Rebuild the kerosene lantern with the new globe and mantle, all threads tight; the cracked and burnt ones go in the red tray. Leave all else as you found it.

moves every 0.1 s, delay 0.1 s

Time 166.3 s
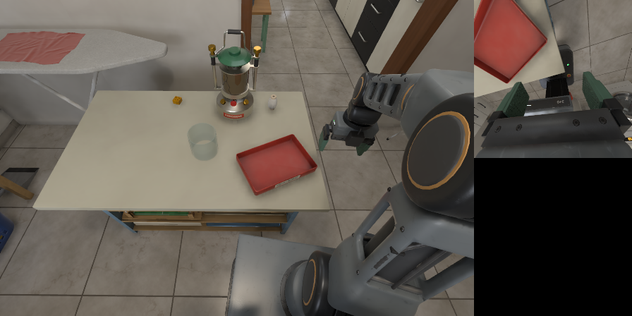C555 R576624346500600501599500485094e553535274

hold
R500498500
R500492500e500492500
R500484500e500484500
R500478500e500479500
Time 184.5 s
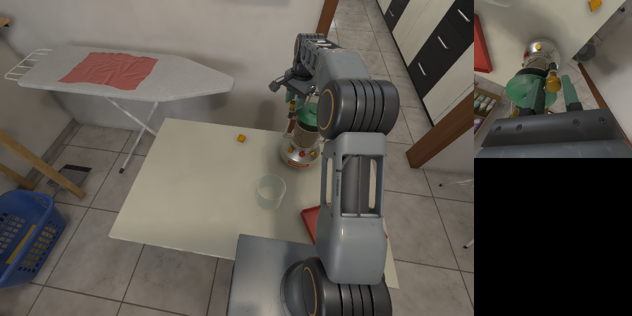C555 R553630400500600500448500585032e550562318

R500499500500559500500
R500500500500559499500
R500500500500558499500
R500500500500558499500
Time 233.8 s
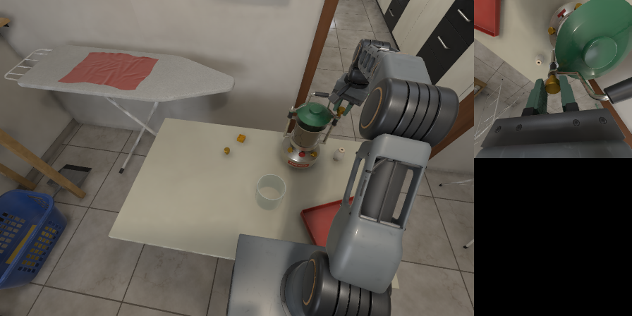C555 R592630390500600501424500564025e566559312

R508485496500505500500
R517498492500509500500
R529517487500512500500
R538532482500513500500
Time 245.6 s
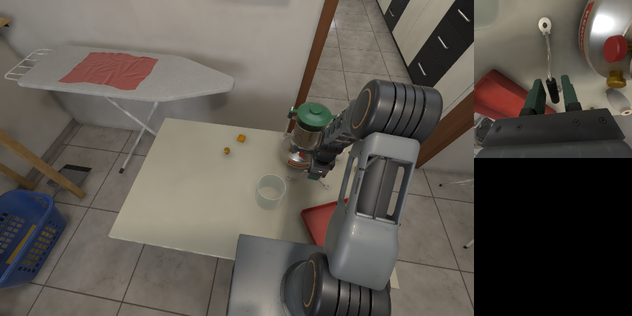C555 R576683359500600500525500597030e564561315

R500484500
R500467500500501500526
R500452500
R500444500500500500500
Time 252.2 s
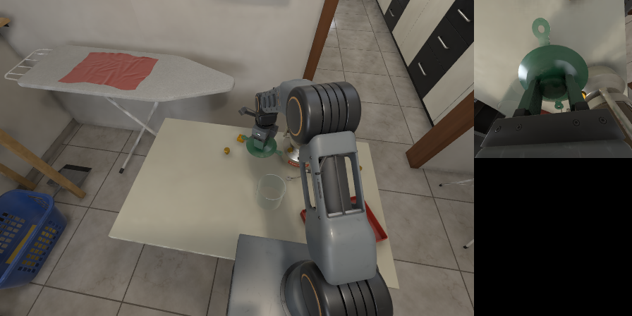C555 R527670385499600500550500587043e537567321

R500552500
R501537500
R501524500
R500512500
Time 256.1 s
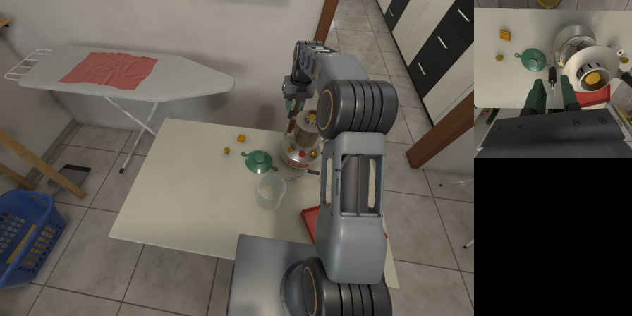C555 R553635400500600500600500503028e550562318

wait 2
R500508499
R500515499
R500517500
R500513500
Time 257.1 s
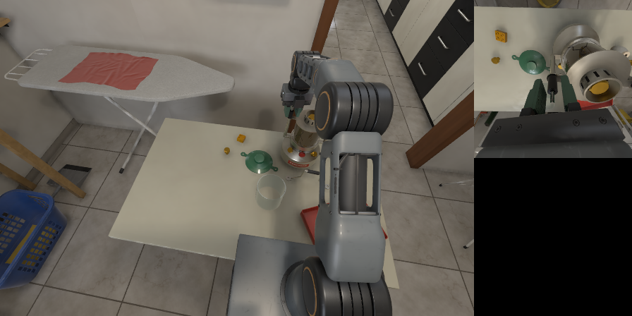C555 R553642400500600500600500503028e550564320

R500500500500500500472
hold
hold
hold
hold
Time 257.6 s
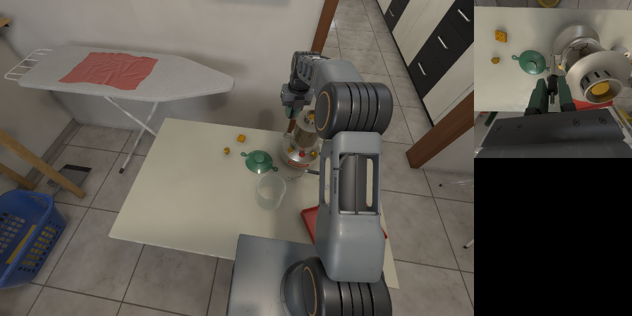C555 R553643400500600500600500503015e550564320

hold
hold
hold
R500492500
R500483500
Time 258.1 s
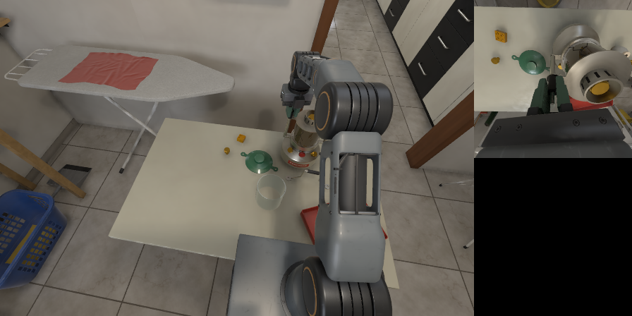C555 R553642400500600500600500503014e550564320

R500475500
R500472500
R500472500
R499474499
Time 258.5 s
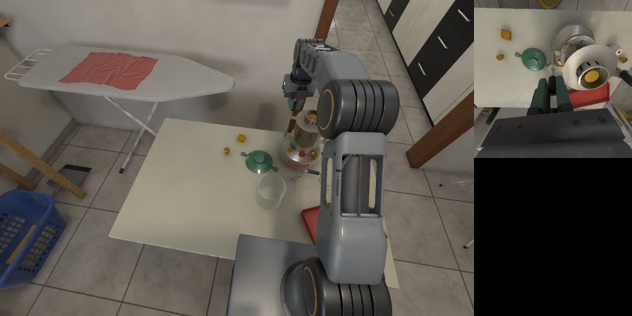C555 R553632400500600501600500503014e550562318

R495482494
R489492488
R479507477
R471519468
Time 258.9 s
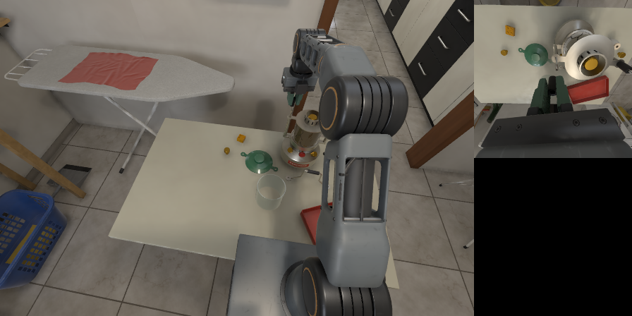C555 R549626396500600501600500503014e549558314

R465528462
R463534459500500500500
R464537460
R465539460
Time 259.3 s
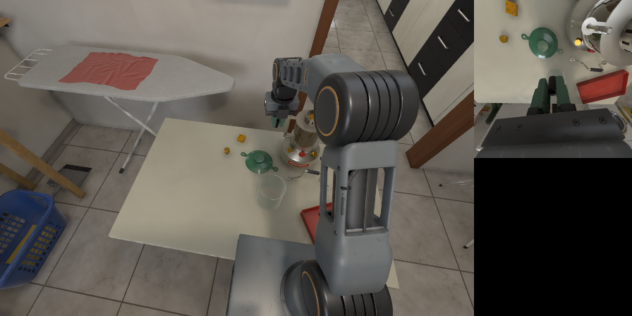C555 R535639380500600501600500503014e543550306

R465540461
R465540461
R465541462
R467541463
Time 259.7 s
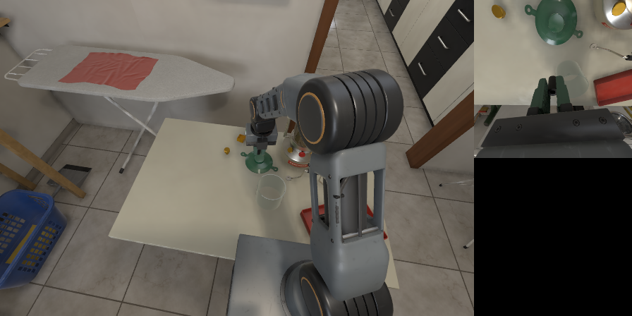C555 R519656364500600501600500503014e536549303

R468543463
R468544464
R468546464
R470545467
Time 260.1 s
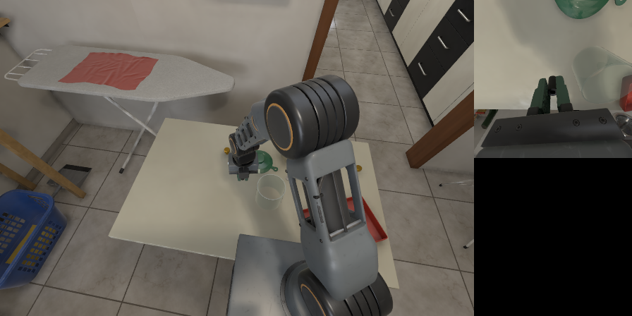C555 R505675348500600501600500503014e527553305

R475543473
R482539479
R490529489
R496520496
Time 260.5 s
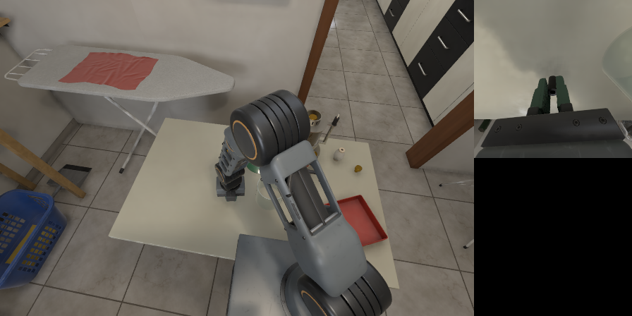C555 R496692338500600500600500503014e515563309

R499512500
R500507500
hold
hold
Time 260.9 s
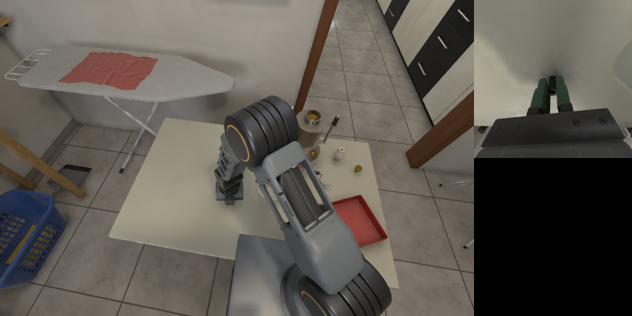C555 R495697337499600501600501503014e512568312

hold
R501501500500500500514
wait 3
R500500500
hold
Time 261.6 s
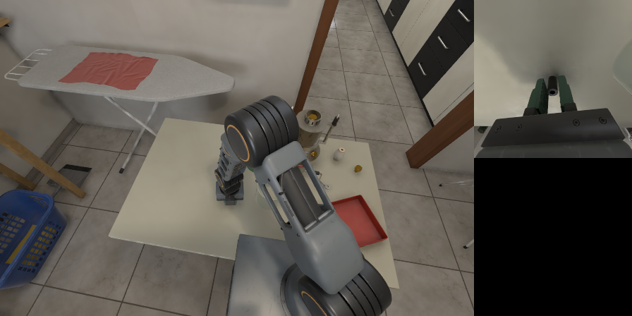C555 R495697337499600500600501503026e512568312

hold
hold
R500487500
R501473501
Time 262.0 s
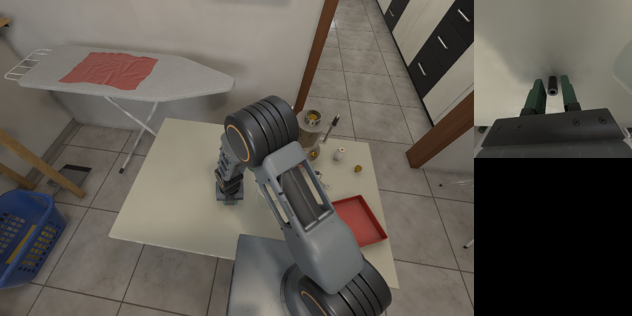C555 R495697337499600500600501503028e512568312

R505467503
R511468506
R520467511
R530463517
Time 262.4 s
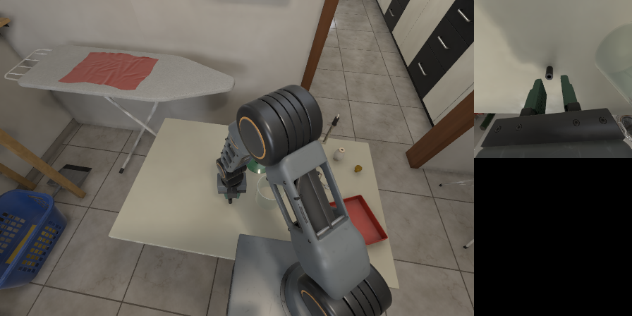C555 R498683339499600501600501504028e517559307

R538461522
R543462525
R546464526
R548465527
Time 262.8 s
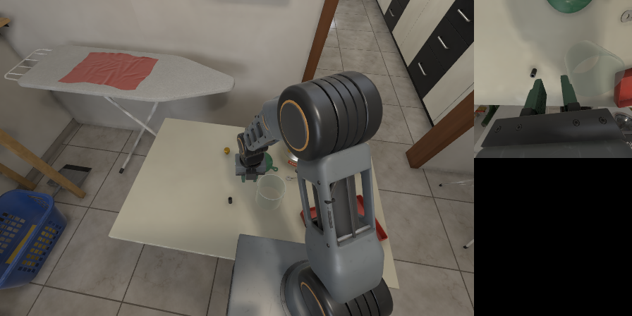C555 R515667348499600501600501503028e530549302

R548467528
R549468528
R550469529
R551470529
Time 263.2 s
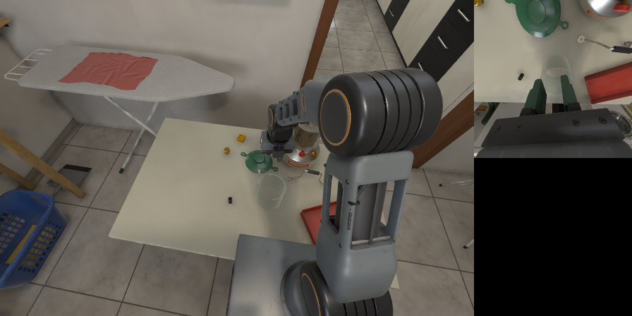C555 R536653360499600501600501503028e542545298

R551472529
R552473530
R551474529
R551475530
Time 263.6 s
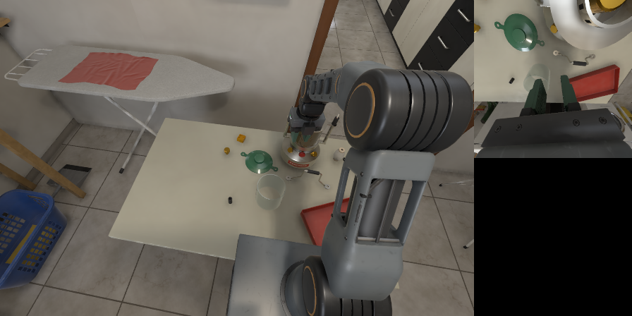C555 R557640372499600501600501503028e550545300

R552477530
R553480530
R550484528
R544490525
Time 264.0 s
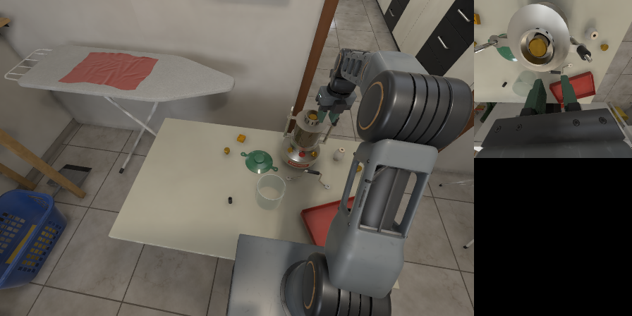C555 R579631384499600500600501503028e559551306

R532499518
R519507511
R508512505
R502514502
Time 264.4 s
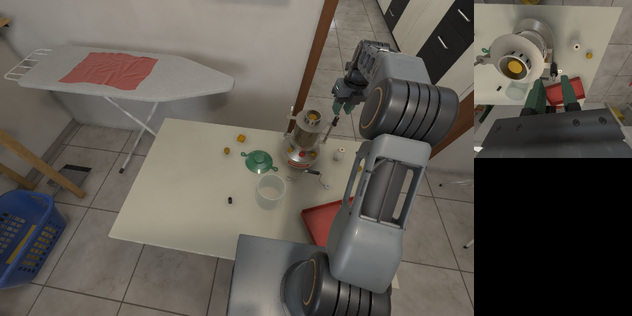C555 R591631390500600500600500504028e566559312

R499511500
R499507500
hold
hold
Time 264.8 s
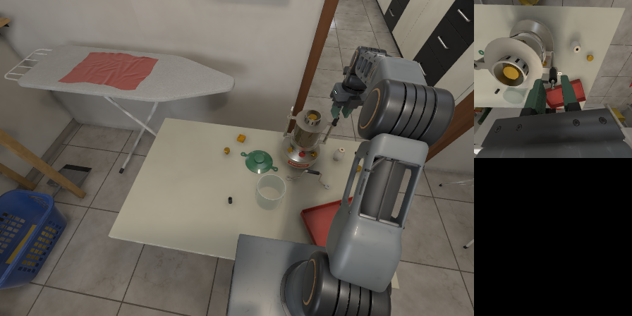C555 R592635391500600501600500503028e566560314

hold
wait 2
R500508499
R500515499
R500517499
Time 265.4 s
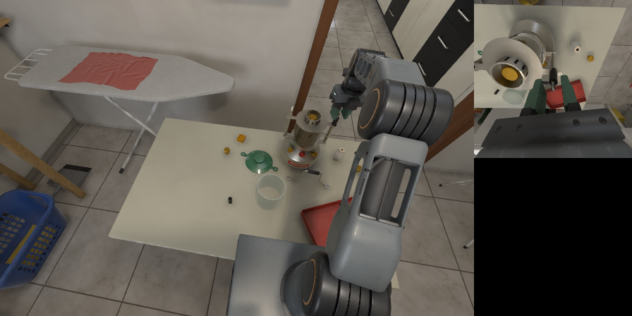C555 R591637390500600501600500503028e566561314

R500513500
R500509500
R500505500
hold
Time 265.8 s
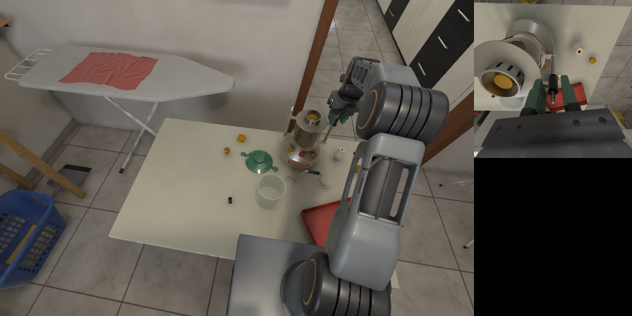C555 R591642390500600501600500503028e567562315

hold
R500500500500500500472
hold
hold
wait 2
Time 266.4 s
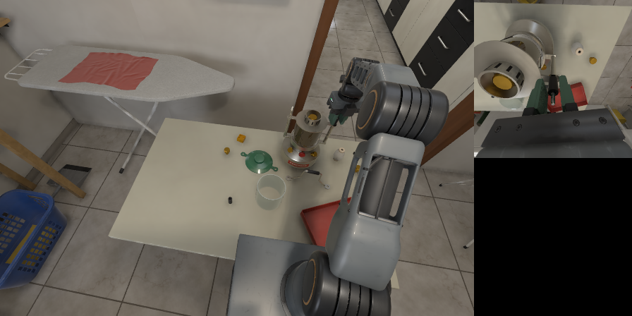C555 R591643390500600501600500503019e567562315

hold
hold
hold
R500492500
R500483500
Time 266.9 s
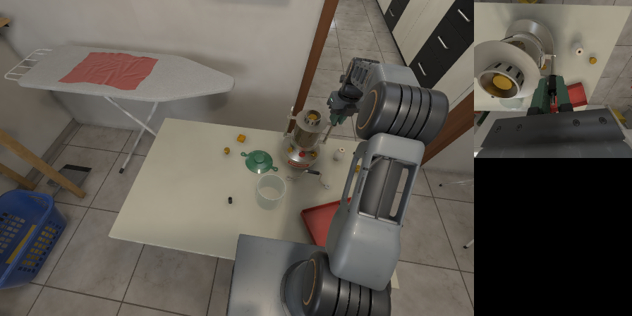C555 R591643390500600501600500503014e567562315

R500476500
R500473500
R500472501
R501473499500499500500
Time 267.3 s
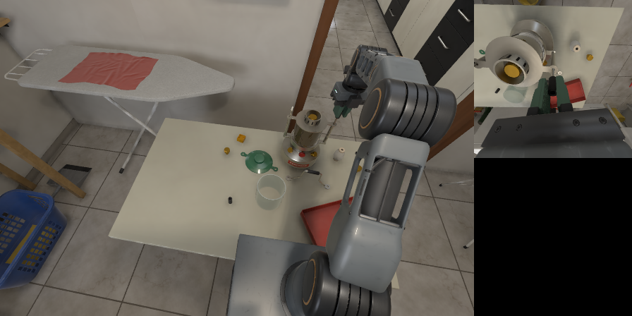C555 R591632390500600501600500503014e566560313

R506483495500495500500
R512494488500490500500
R521514479500486500500
R528531473500484500500
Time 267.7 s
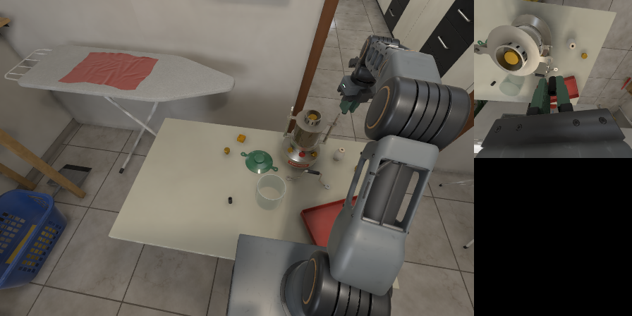C555 R595627387500600501599500513014e567557310

R531543469500484500500
R532549468500485500500
R531552469500486500500
R530553470500487500500
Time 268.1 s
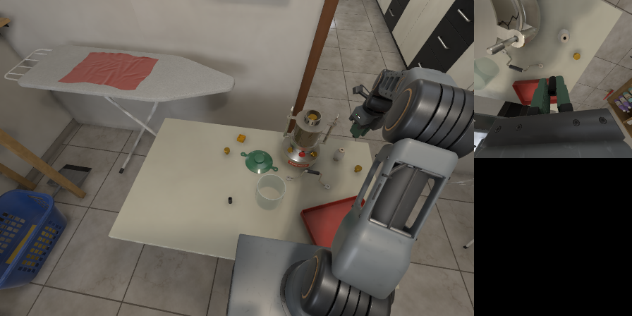C555 R608646374500600501593500536014e573556307

R529555471500487499500
R527556472500487499500
R525557474500487500500
R523558477500487500500
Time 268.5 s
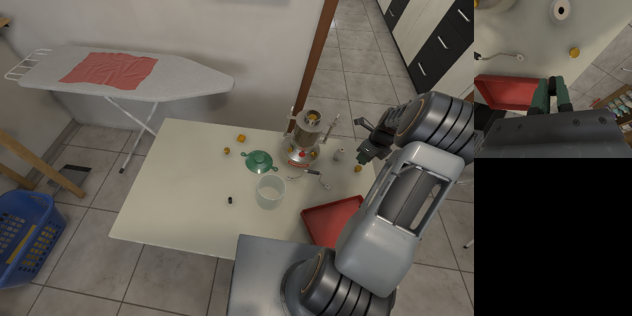C555 R620669362500600501585500553014e582563308

R519555482500487499500
R513550487500489499500
R507536493
R502524497500498500500
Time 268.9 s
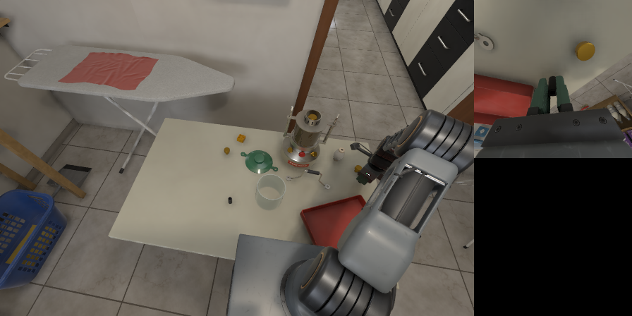C555 R627692355500600500575500566014e592576311

R501513500
R500508500
hold
hold
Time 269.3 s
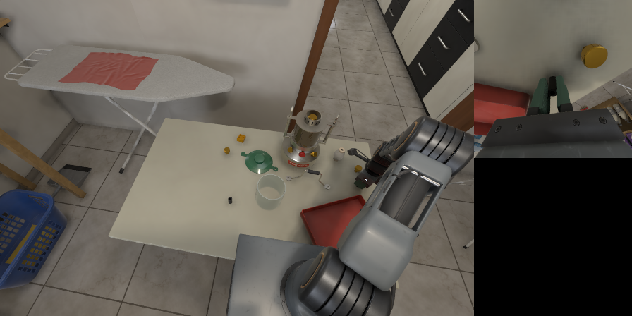C555 R627697355500600500574500567014e594582313

hold
R500501500500500500514
hold
hold
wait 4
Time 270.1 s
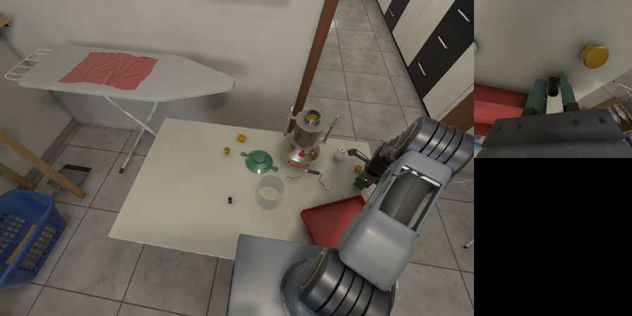C555 R627697355500600500574500567028e594582313

hold
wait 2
R500486500
R500470500500500500540
R499454501500500500540
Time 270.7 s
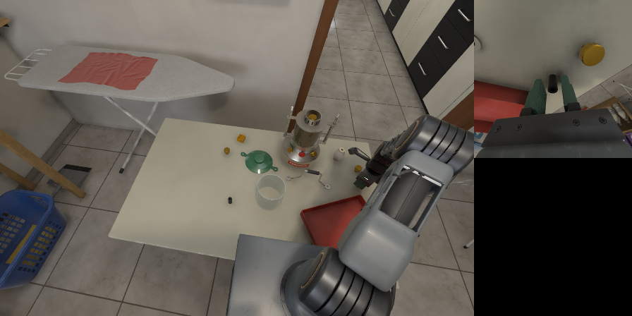C555 R627693355500600501574499567028e593580312

R498446501500500500540
R497444502500498500540
R494445504500496500540
R490448508500494500534
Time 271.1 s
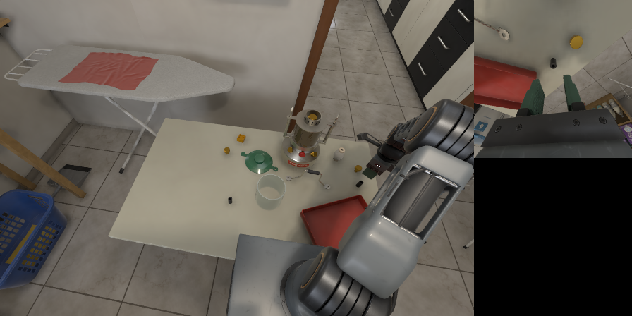C555 R626671355500600501573499568041e588566307

R486451511500493500500
R482455513499493501500
R478457516499492501500
R473461520500491500500
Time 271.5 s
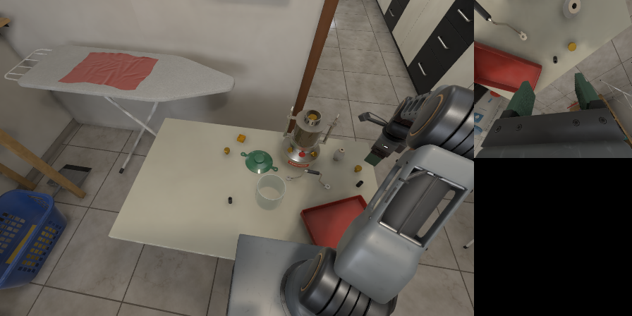C555 R620651360500600501566500575070e580556302

R468463524500491500500
R463468527500490500500
R459473530500490500500
R455478533500489501500
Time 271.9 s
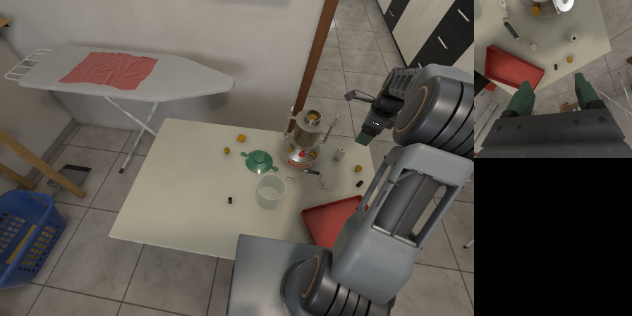C555 R606636371500600501555499584070e572551301

R453484534500488501500
R452492535500487500500
R452499535500487500500
R457506531500487501500
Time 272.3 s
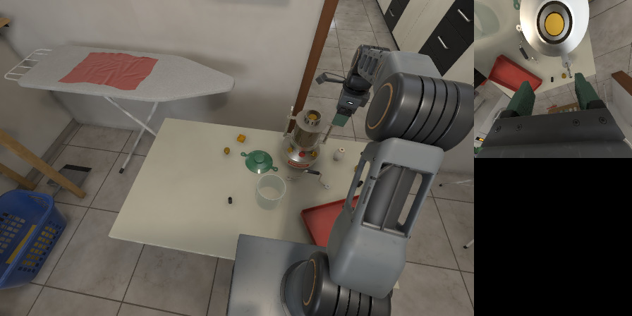C555 R586630385500600500539500592070e564553307

R465512525500487501500
R478513516501490500500
R488512509501494500500
R495509504
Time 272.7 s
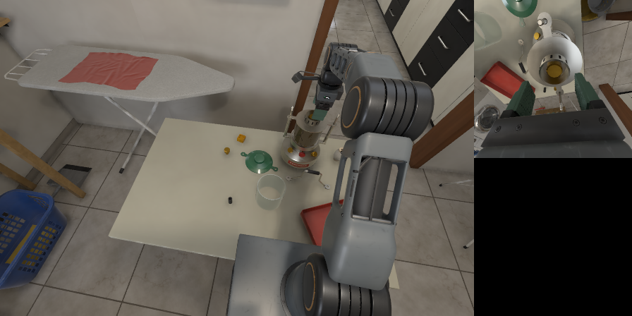C555 R573634394500600501524499597070e559559314

R498507501
hold
hold
hold
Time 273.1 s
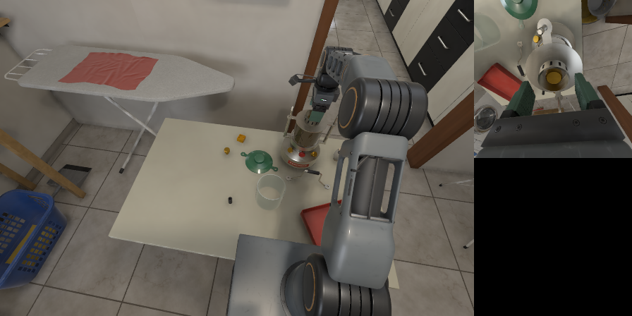C555 R572637395500600501522499597070e558560316

R501500500
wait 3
R500508501
R500515501
R500516500
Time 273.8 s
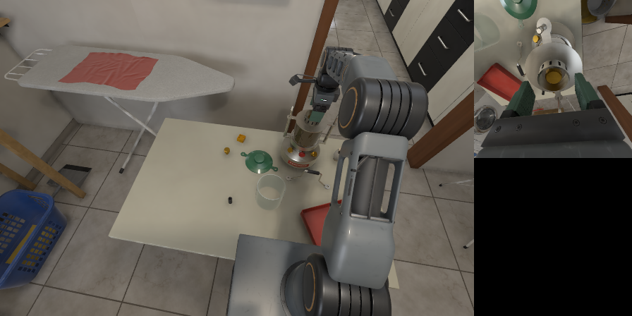C555 R572638395500600501523499597070e558561316

R500512500
R501508500
R501506500
hold
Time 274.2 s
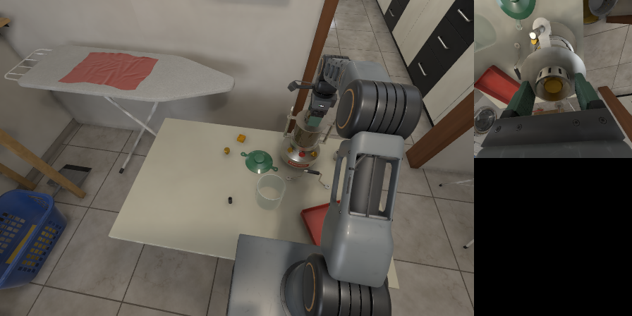C555 R572643395500600501523499597070e559563317

hold
R500499500500500500460
R500500500500500500460
R500500500500500500460
hold
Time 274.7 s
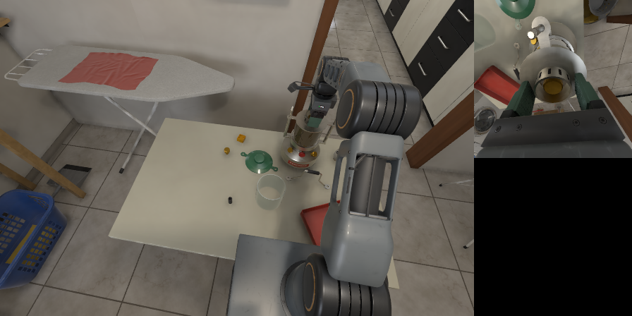C555 R572644395500600501523499597070e559563317

R500500500500500500460
R500500500500500500460
R500500500500500500490
R500500500500500500490
R500500500500500500490
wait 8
R500491500
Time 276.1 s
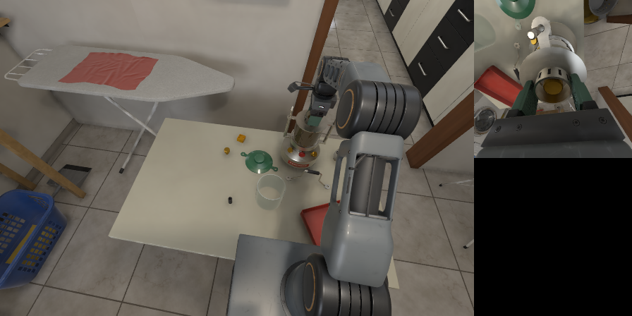C555 R572644395500600501523500597057e559563318

R500482500
R500475500
R500472500
R500470501
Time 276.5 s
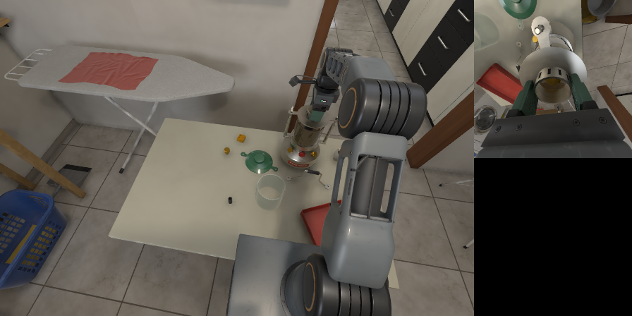C555 R572636395500600501523499597057e558561316

R499469500
R496471499
R493473498500501500500
R486480495
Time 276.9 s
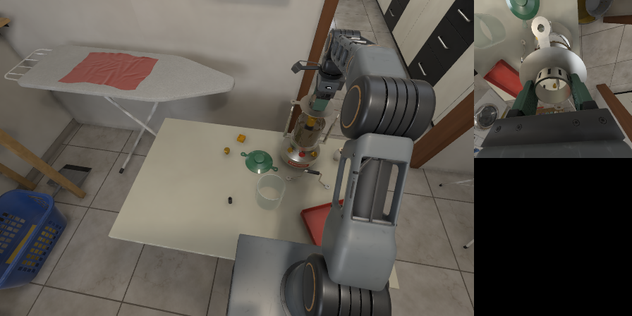C555 R571624395500600501523499597057e557558313

R478487493
R468497489
R461506487
R453516484
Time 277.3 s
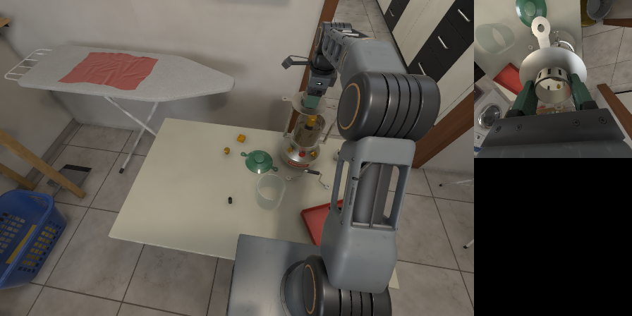C555 R560620391500600501524499597057e554553309

R448523483
R446530482
R447534482
R449537482500501500500
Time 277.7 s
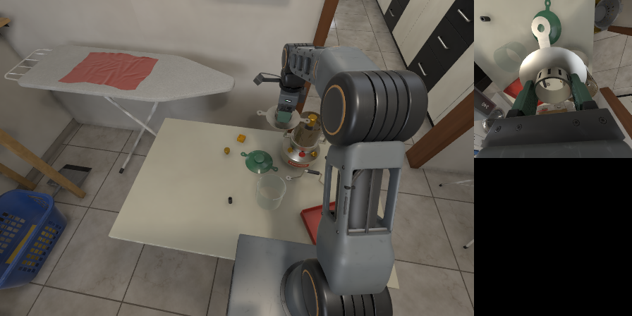C555 R539631384500600501524499597057e545550306

R451538483
R452540484
R453543484
R455545485
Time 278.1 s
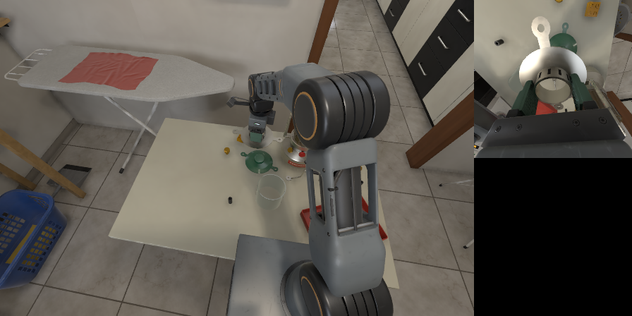C555 R518648378500600501524499597057e536552307

R457546485
R460548486
R463550487
R468551490500501501500
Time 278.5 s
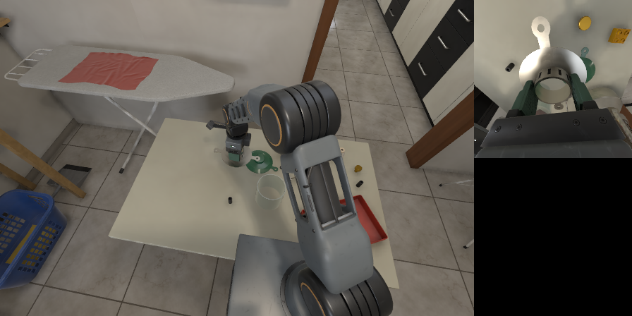C555 R500668371500600500524500597057e526560312

R474549492
R483544495
R491538497
R497529499
